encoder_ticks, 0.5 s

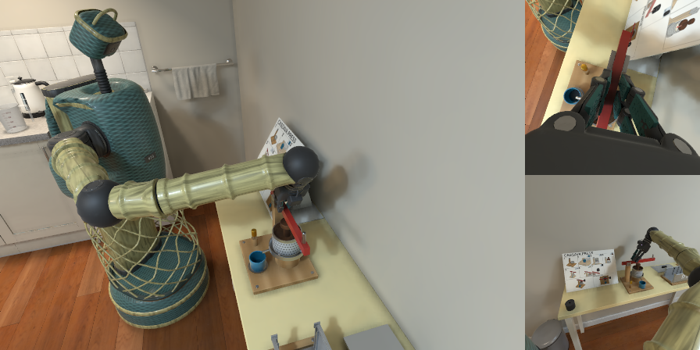R joints 96 29 95 62 124 103 -93, 872 -119 222, -37 39 -84, 74 68 -1, 15. Torso joints 539. Camera 1162 -769 767, -41 74 -53, 89 45 -4
3143,2374,3123,2751,3459,3219,993,15,539

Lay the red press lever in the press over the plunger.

3126,2375,3137,2754,3443,3216,993,0,540
